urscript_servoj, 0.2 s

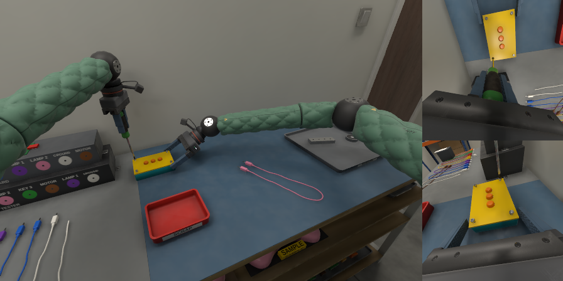R joints 91 35 -99 86 -38 34 -60, 912 24 32, 13 87 -47, 99 -15 0, 110. L joints 103 26 -91 65 99 -98 -81, 974 155 182, 0 0 -100, -85 52 0, 29. Torso joints 455. Base. Camera 267 210 487, 74 -44 -51, -53 -85 -4
servoj([1.5955, 0.6053, -1.7278, 1.5054, -0.6599, 0.5989, -1.0559]) # right
rq_move(0) # right
servoj([1.8004, 0.4499, -1.5935, 1.1388, 1.7233, -1.7151, -1.4200]) # left
rq_move(187) # left
set_torso([0.455])
set_base([0.000, 0.000, 0.0000])

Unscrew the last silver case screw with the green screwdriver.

servoj([1.5940, 0.6050, -1.7277, 1.5047, -0.6600, 0.5985, -1.0570]) # right
servoj([1.8053, 0.4545, -1.6064, 1.1513, 1.7261, -1.7129, -0.9512]) # left
rq_move(231) # left
set_torso([0.456])
set_base([0.000, 0.000, 0.0003])
